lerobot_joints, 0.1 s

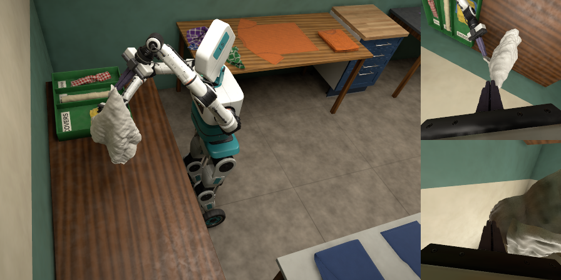R joints 75 29 -89 77 74 30 6, 680 27 384, 58 73 36, -79 62 2, 2. L joints 146 9 -106 37 116 -97 63, 565 132 665, 58 -8 -81, -44 81 -39, 2. Torso joints 395. Base. Camera 687 1254 1606, -31 -59 -74, -93 34 12
{"right_j1.pos": 74.9, "right_j2.pos": 28.6, "right_j3.pos": -89.5, "right_j4.pos": 76.9, "right_j5.pos": 74.5, "right_j6.pos": 30.5, "right_j7.pos": 5.6, "right_grip.pos": 1, "left_j1.pos": 146.1, "left_j2.pos": 9.0, "left_j3.pos": -105.5, "left_j4.pos": 37.3, "left_j5.pos": 115.8, "left_j6.pos": -97.1, "left_j7.pos": 63.2, "left_grip.pos": 1, "t1.pos": 395.3, "forward.pos": 0.0, "left.pos": 0.0, "turn_left.pos": 0.0}

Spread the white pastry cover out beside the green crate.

{"right_j1.pos": 78.7, "right_j2.pos": 32.2, "right_j3.pos": -91.6, "right_j4.pos": 79.5, "right_j5.pos": 73.5, "right_j6.pos": 26.3, "right_j7.pos": 11.5, "right_grip.pos": 0, "left_j1.pos": 145.3, "left_j2.pos": 9.9, "left_j3.pos": -105.0, "left_j4.pos": 38.8, "left_j5.pos": 114.3, "left_j6.pos": -95.9, "left_j7.pos": 55.9, "left_grip.pos": 1, "t1.pos": 395.1, "forward.pos": 0.0, "left.pos": -0.1, "turn_left.pos": 0.0}
